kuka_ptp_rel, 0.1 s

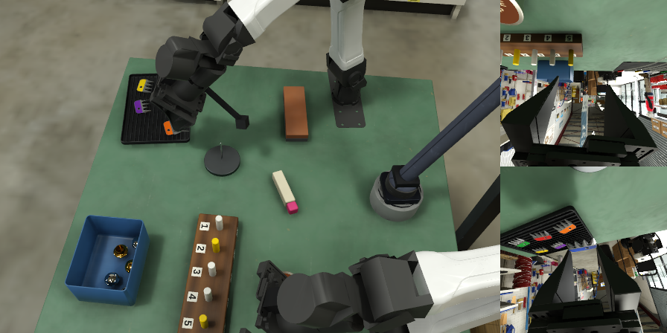R joints 25 10 105 32 110 30, 447 -159 87, 60 -10 -79, 17 98 0, 41. L joints -7 -45 142 35 77 -21, 298 307 129, 75 -13 -65, 28 95 13, 75. Camera 319 516 889, -2 -57 -82, -100 3 0

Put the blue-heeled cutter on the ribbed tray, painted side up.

R: PTP_REL {A1 -2.97, A2 2.73, A3 -1.51, A4 -2.56, A5 -3.67, A6 -5.10}
R: GRIP(30.8)
